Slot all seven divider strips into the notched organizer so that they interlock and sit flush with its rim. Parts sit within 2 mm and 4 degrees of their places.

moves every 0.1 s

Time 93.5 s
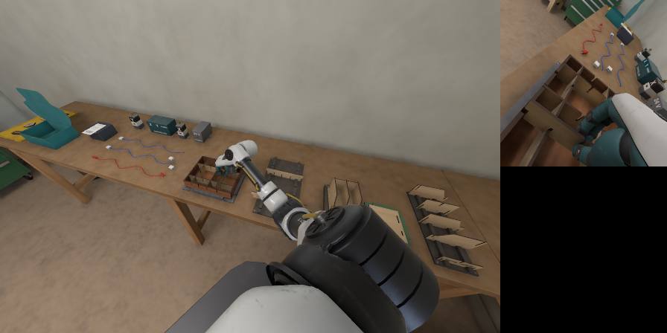C546 R467658388494600506405492531000t515540624i523554626m506554625r490543556l478542551e531621310 E458546

R499506497
R499508497
R500510498
R500510498
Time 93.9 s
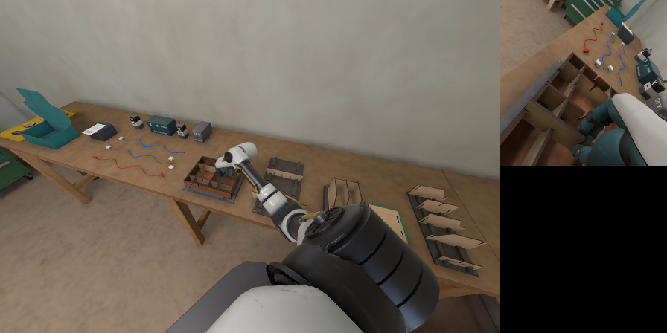C546 R467660388495600508405493531000t514540624i523554626m506554625r490543556l478542551e530622309 E458546

R500512498
R500511498
R500511498
R500510498
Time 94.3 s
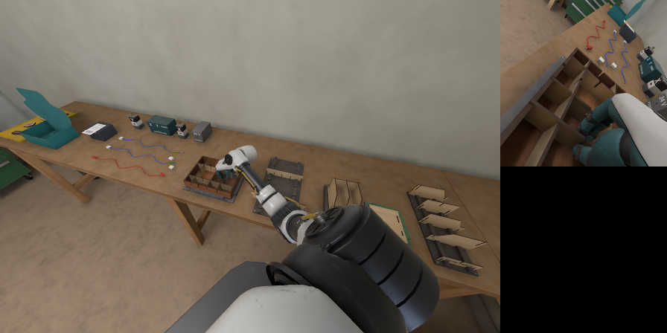C546 R467664387495600508405493531000t514540624i523554626m506554625r490543556l478542551e530623308 E458546

hold
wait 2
R500501499t501507498i500497499m500496499
R500499499t501500500i500500501m500499500
R500498498t500498500i500502500m500502500
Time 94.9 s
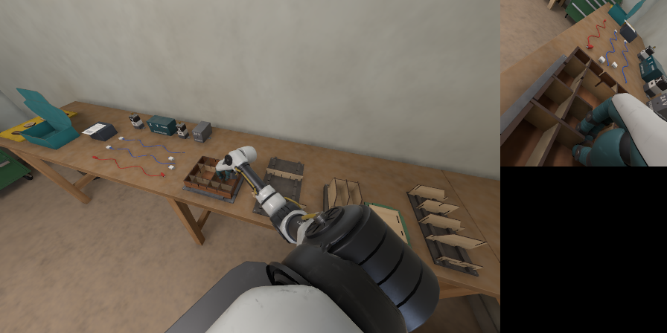C546 R467665387495600507405493531001t514538624i524555626m507554625r490543556l478542551e529623308 E458546

R500497498t500496500i500505500m500504500
R500494499t500490500i500510500m500511500r500499502l500499501
R500488499t500489500i500513500m500512500r500497503l501497503
R500478499i500508499m500508500r500498506l501498505
